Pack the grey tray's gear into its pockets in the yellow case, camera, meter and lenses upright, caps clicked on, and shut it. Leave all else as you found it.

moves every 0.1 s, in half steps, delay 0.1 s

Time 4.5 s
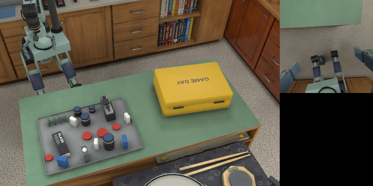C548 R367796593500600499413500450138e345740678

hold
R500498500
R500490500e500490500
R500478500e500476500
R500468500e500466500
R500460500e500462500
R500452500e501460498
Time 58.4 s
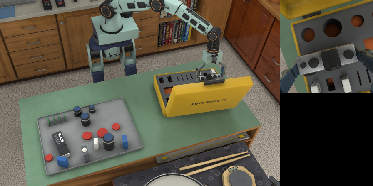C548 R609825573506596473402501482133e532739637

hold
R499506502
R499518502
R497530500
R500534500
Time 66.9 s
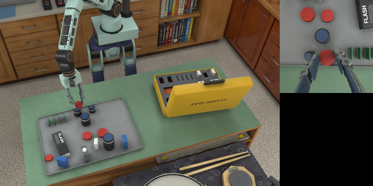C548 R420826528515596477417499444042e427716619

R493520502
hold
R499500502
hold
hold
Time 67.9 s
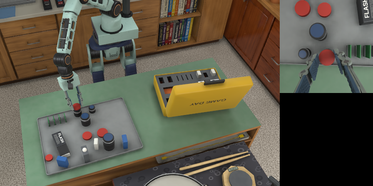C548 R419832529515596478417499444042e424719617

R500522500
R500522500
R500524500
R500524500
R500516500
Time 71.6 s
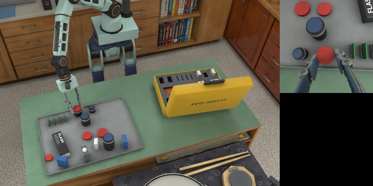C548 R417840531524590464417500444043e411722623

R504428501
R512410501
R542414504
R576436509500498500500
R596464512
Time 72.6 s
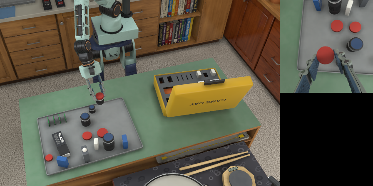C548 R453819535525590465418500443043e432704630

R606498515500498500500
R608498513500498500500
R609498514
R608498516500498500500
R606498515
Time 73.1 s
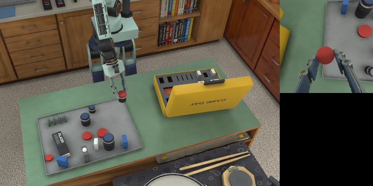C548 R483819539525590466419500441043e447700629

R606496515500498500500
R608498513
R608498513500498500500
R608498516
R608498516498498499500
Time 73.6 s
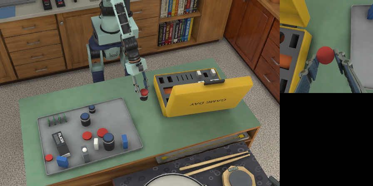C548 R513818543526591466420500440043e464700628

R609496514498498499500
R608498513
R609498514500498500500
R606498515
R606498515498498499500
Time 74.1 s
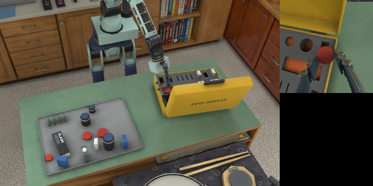C548 R547818547526591467421500438043e486705629

R609498514
R609498514500498497500
R606498515
R609498514498498499500
R609498514498496499500
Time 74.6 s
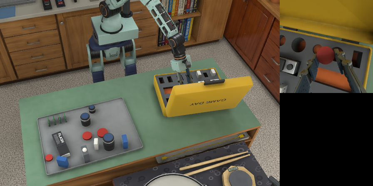C548 R577818551527590467422501437043e503713629

R611498515
R606498515498498499500
R608498513
R611498515498498499500
R608500513
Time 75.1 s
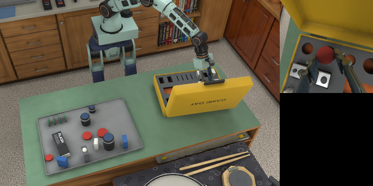C548 R607818555527591468423501436043e521731629

R597504510500498497500
R565518506
R533526502498498496500
R511514498
hold
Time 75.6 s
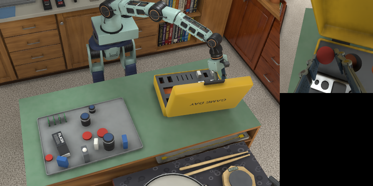C548 R622822556529590468424501435043e530749629

R500498500
hold
hold
R500502500
R500506500499502502500
R500510500
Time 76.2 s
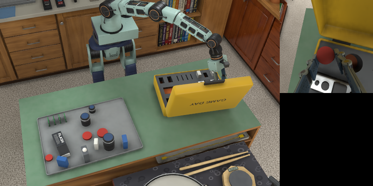C548 R622823557529590468424502435043e530749629

R500510500
R500510500
R500510500
R500506500
hold
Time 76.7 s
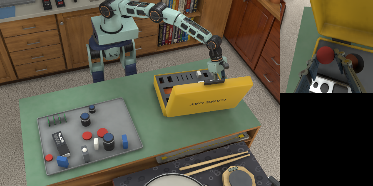C548 R622826556528590468424501435043e531751629

hold
R499506502
R499516502
R500520500
R500518500500500500511
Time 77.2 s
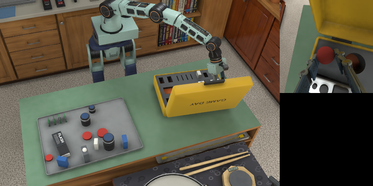C548 R622828557528590468424501435043e531751629

R500510500
hold
hold
R500498500
R500482500
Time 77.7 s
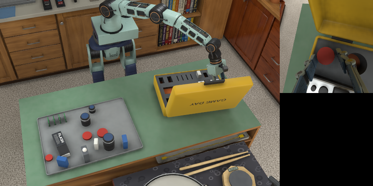C548 R622830556528590468424501435054e531752628

R496464499
R481444496
R460438490500502500489
R429454482498506499500
R404484478500508500500
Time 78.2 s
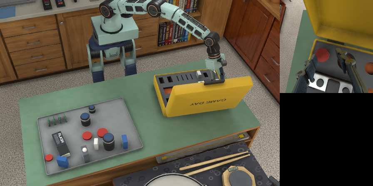C548 R613817554528590466422501437045e525736629

R395498477500508500500
R395498474500510500500
R396496475499510502500
R398496476499508502500
R395498477499508502500
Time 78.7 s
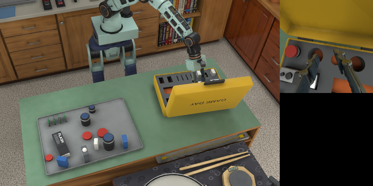C548 R585817548526589463418500443043e510718630

R394498475500508500500
R398496476500508500500
R398496476499510502500
R398498476499508502500
R396498475500508500500
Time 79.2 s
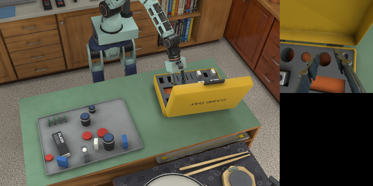C548 R559816542523588460414500449043e499709630

R401498476498508499500
R408496479498508499500
R429498485500506500500
R452500487500504500500
R478500493
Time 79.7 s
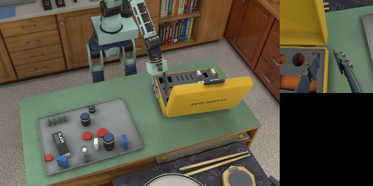C548 R535815536522588457411500455043e486704629

hold
hold
hold
hold
B500498500
B500495500
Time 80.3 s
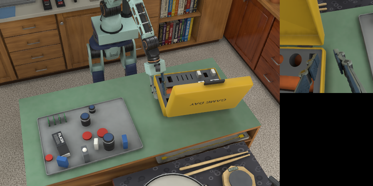C548 R533815536522588457410500455043e484704629

B500490500
B500486500
B500482500
B500479500
B500475500
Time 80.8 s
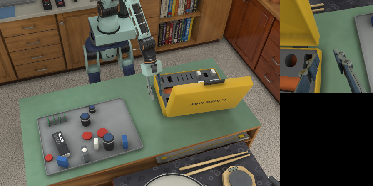C548 R526815534521588457410500455043e476704626

B500472500
B500469500
B500468500
B500466500
B500465500
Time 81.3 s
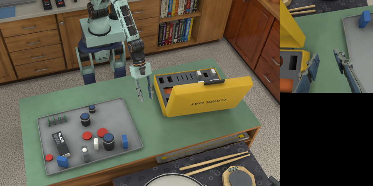C548 R513815529521588457410500455043e464704622

B500463500
B500462500
B500462500
B500463500
B500464500
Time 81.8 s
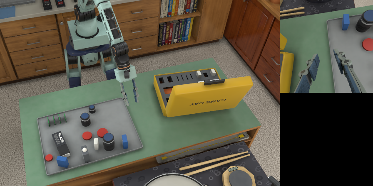C548 R491815522522588457410500455043e440704615

B500465500
B500466501
B500468501
B500471500
B500474500
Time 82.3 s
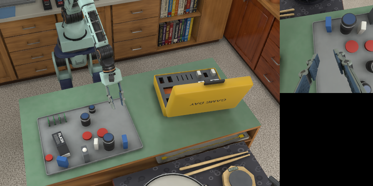C548 R475815517522588457411500455043e426704610

B500477500
B500481500
B500484500
B500488500
B500492500
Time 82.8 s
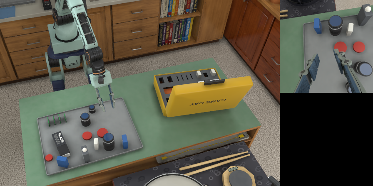C548 R463815513522588457411500455043e413704606

B500496500
hold
hold
hold
hold
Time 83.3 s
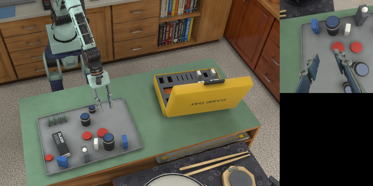C548 R462815513522588457411500455043e412704606

R492502484
R483504462500502500500
R469508434498504499500
R461510416498506499500
R455510404498506499500
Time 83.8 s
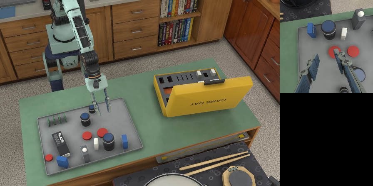C548 R456816502521587456410500457043e410709598

R454510401498506499500
R454510401498506499500
R455510404497506498500
R455510404496506499500
R457508408496504499500
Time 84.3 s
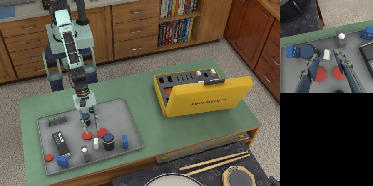C548 R445819478519587455407501462043e406721584

R467508428497504500500
R478506453
R491500476
hold
R500500500498500499500
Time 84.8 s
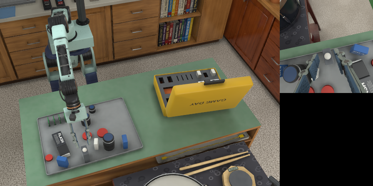C548 R437820461518587453406500465043e403736575

hold
R500502500
R502514501498502499500
R503530502
R502544501
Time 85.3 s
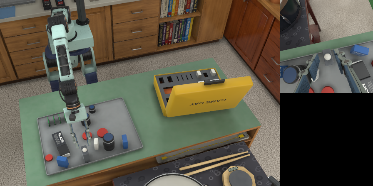C548 R437822461518586452406501466043e403736575

R500550500
R500544500
R499534502
R500518500
hold
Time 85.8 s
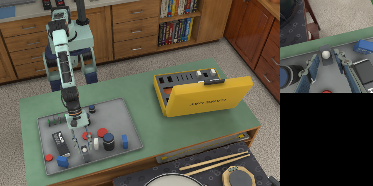C548 R437833461518586452406501466043e403740573

hold
R500498500500500500475
hold
R500500500
hold
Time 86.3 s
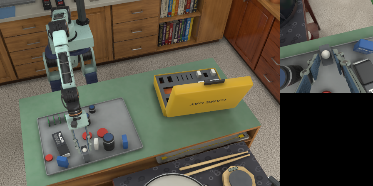C548 R437834461518586452406501466033e403740573

hold
hold
hold
hold
R500482500
R500460500
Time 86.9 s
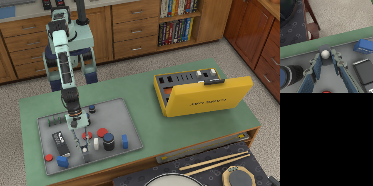C548 R437833461518586452406501466027e403740573

R503426502
R508406509
R526410529500502500500
R546428552500504500500
R560452570
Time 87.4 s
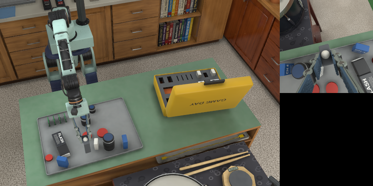C548 R441813465518586452406501466027e404730578

R567472577502504501500
R569482581502504501500
R571482583502504501500
R573482582
R573484579500504500500
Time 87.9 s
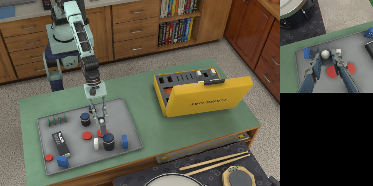C548 R460806487516586451405501470027e415714594

R574486578
R580486577502504501500
R582490574503504500500
R584494568500504500500
R585496566500504500500
